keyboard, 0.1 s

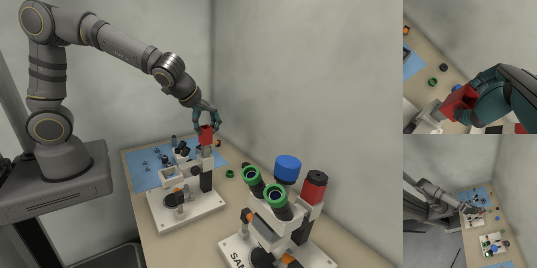R 11 249 535, 0 100 0, 89 0 45, 28, tips 12 19 104, 18 60 105, 3 60 105. Base. Camera 1284, 0 44 90, 100 1 0

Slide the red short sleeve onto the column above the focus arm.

> f4 x15
